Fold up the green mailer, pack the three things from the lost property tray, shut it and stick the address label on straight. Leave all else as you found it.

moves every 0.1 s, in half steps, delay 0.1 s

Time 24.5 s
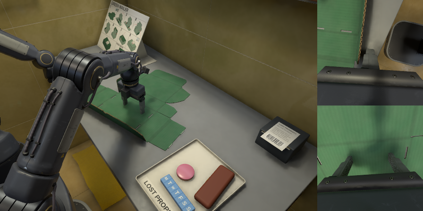C540 R471653428501600501580500440090e454563358 L411649427542589482444510417000e336544410

L532494563496502502500
L545484546499504510500
L559482526500506520500
L566484514503506528500
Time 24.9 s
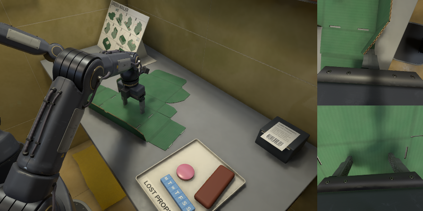C540 R471653428501600501580500440090e454563358 L418648438538590479442506419000e339548419

L572486497508504525500
L575490483512500519500
L567498467509498511500
L556508454
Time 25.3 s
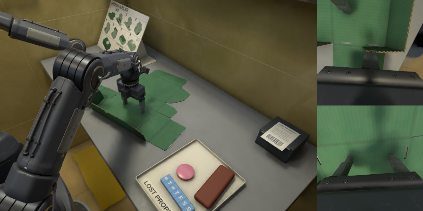C540 R471653428501600501580500440090e454563358 L433645437522596483440500420000e354550423

L537514442498500496500
L522516434491500489500
L506514441491500487500
L496510456493500491500
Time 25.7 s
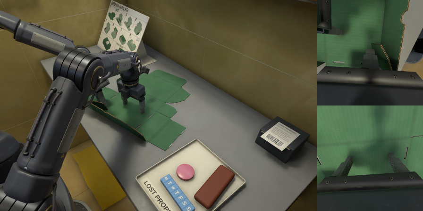C540 R471653428501600501580500440090e454563358 L440648425526595481440500420000e361551423

hold
R500524496498500500460 L498494502500500500500
R499490494498500502460 L495472537507502509500
R505452491500500500460 L486450568516500521500
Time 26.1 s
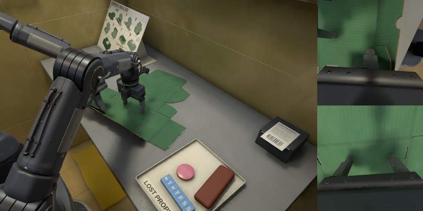C540 R471653428500600500580500440090e454563358 L439648422527594479440500420000e359550422

R520416482502500500500 L470438565518500524500
R535404468500500500460 L457438538518500524540
R544406460500500500460 L466436521521500526540
R544414458500500500460 L487438507521500526540
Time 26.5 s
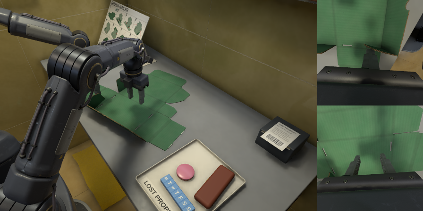C540 R476636424500600500580500440050e454558352 L433636434511599492440500420000e358547417

R536430452500500502460 L514454495514500519540
R521452446502500504460 L543476484505500508540
R501474430505500506470 L578494470500500502540
R488486413507500509500 L601502460500500500540
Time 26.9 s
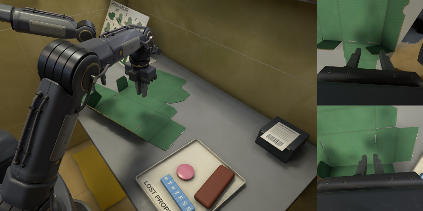C540 R482623414498600502580503440008e456551342 L438627433500600500440500420054e363546415

R480496395509500513500 L593510461502500500529
R475500386509500513500 L572518471
R470502380509500515500 L544536482
R471504382509500515500 L523558492
